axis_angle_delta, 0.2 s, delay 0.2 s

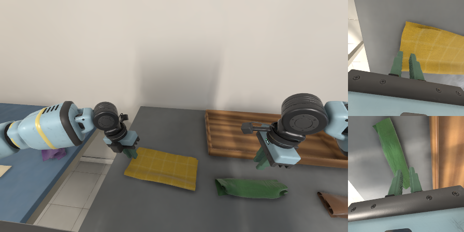R 420 -238 121, 0 1 -100, 100 1 0, 16. L 444 216 41, -2 -20 -98, -10 -97 20, 16. Base. Head 7 41. Camera 170 10 514, 75 9 -66, 12 -99 0

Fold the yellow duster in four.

right position: 0.0 0.0 0.0
left position: 0.0 0.3 0.5; rotation: 0.97 0.23 -0.04 1.1
base: 0.0 0.0 0.0
